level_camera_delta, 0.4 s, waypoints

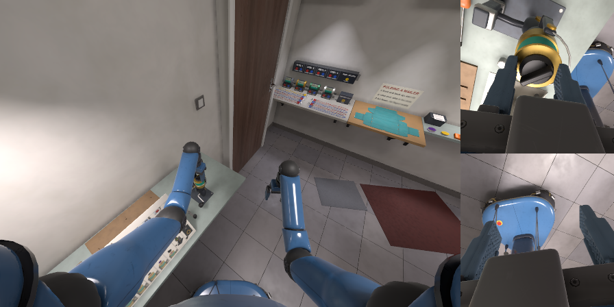R 235 728 392, 0 100 0, 100 0 -2, 94. L -179 746 523, 0 100 0, 92 0 -40, 45. Base. Camera 962, 0 72 69, 100 0 0

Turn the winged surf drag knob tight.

R500500500 L500500500500399500500 B500500500
